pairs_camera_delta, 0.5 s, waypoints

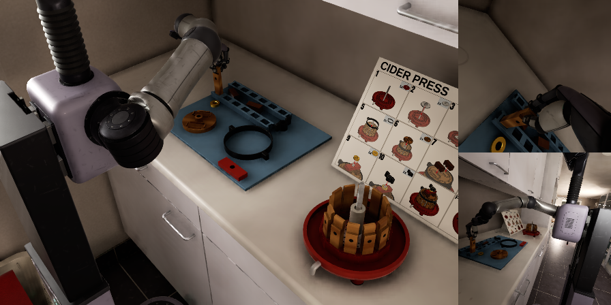R -35 -259 1527, 7 78 62, 78 -43 45, 4, tips 12 30 104, 21 45 106, 5 47 105, -9 34 52. Base. Camera 868, -7 -78 -63

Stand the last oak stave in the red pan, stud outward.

position x=+31 y=+16 z=-94 rotation rx=+1.1 ry=+6.8 rz=+5.7 grip=-4 thumb thumb_x=+2 thumb_y=+12 thumb_z=-4 index index_x=-2 index_y=-7 index_z=-3 middle middle_x=+0 middle_y=-5 middle_z=-2 ring ring_x=+0 ring_y=+1 ring_z=-3 | base forward=+0 left=+0 turn_left=+0.0
